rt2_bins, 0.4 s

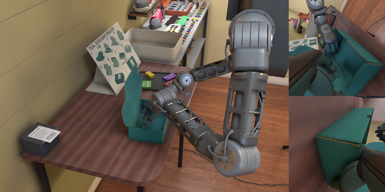R 447 -114 871, 83 -9 -55, 0 98 -17, 4, tips 16 39 123, 22 59 124, 5 58 125, -12 57 121. L 392 109 949, 51 12 -85, -10 99 8, 33, tips 15 -23 124, 21 -71 125, 4 -71 125, -12 -71 121. Base. Camera 71 1099 1741, 26 -80 -54, -95 -30 -2

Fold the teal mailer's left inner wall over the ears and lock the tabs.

0 142 126 128 128 129 118 255 128 127 129 128 128 128 128 128 128 128 128 128 123 131 172 101 130 175 166 128 128 128 128 128 128 128 128 128 128 128 128 128 128 128
